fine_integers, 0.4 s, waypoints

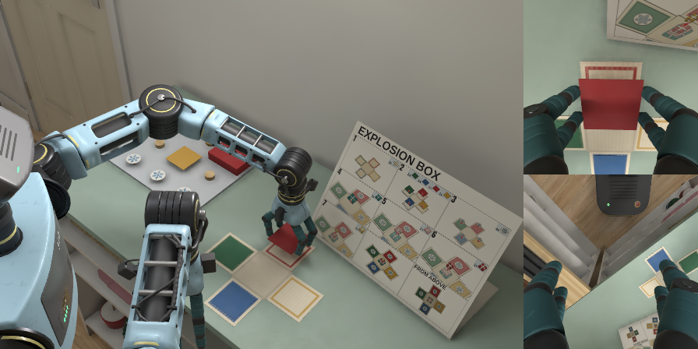R 333 -102 294, 0 0 -100, 0 100 0, 112, tips 19 -66 131, 19 66 131, -19 66 131, -19 -66 131. L 574 231 49, 0 1 -100, 65 -76 -1, 69, tips 19 43 131, 19 -43 131, -19 -43 131, -19 43 131. Base. Camera 366 -683 1121, 11 72 -68, 99 -15 0
33285,-10238,29428,-4,-31394,10,11170,1857,-6585,13116,1857,6570,13121,-1857,6570,13121,-1857,-6569,13122,57431,23090,4945,-29415,-10802,-23,6947,1857,4290,13090,1857,-4277,13115,-1857,-4307,13118,-1857,4261,13085,0,0,0

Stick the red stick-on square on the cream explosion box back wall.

33286,-10211,29428,-6,-31401,4,11170,1857,-6583,13116,1857,6567,13123,-1857,6567,13123,-1857,-6567,13123,57513,23141,1858,-29459,-10820,13,6605,1857,4140,13096,1857,-4029,13120,-1857,-4162,13123,-1857,3992,13089,11,-73,1
